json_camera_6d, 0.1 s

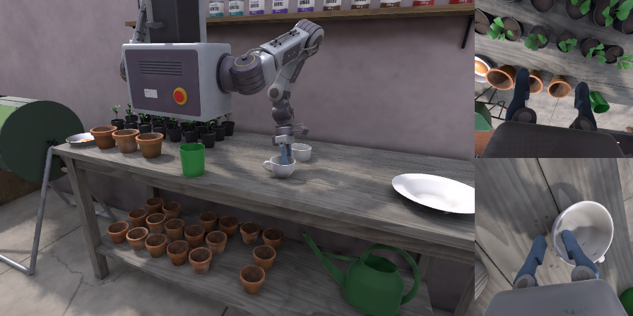R 180 11 978, 9 99 -7, -55 0 -84, 24. L -348 -335 1226, 0 93 38, 89 17 -43, 72. Base. Camera 1223, 0 -93 -38
{"right": {"position": [0.180, 0.011, 0.978], "rotation": [0.832, -0.114, -0.543, -0.547, -0.005, -0.837], "gripper": 0.024}, "left": {"position": [-0.348, -0.335, 1.226], "rotation": [0.462, -0.334, 0.822, 0.887, 0.172, -0.429], "gripper": 0.072}, "base": [0.000, 0.000, 0.000]}

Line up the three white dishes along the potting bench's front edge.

{"right": {"position": [0.184, -0.019, 0.971], "rotation": [0.833, -0.108, -0.542, -0.546, -0.003, -0.838], "gripper": 0.030}, "left": {"position": [-0.348, -0.335, 1.226], "rotation": [0.463, -0.334, 0.821, 0.887, 0.172, -0.430], "gripper": 0.072}, "base": [0.000, 0.000, 0.000]}
